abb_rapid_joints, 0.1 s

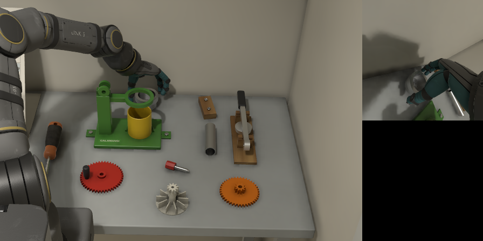R joints -21 57 -48 86 18 26 44, 579 -185 35, 1 0 -100, 49 -87 0, 70, tips 13 -2 105, 18 81 105, 4 81 106. Torso joints 571. Base. Camera -568 -226 911, 77 -3 -64, -1 -100 4
MoveAbsJ [-20.5,56.9,-47.6,86.0,17.7,25.8,43.6], vmax, fine, tool0;
g_MoveTo 70.0;
Set_thumb [12.9,-1.9,104.6];
Set_index [17.9,80.9,105.2];
Set_middle [3.5,80.6,105.6];
Set_torso [571.0];
Set_base [0.0,0.0,0.0];

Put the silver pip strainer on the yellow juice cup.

g_MoveTo 61.0;
Set_thumb [12.9,3.0,104.6];
Set_index [17.9,75.6,105.2];
Set_middle [3.5,76.5,105.6];
Set_base [0.0,0.1,0.0];
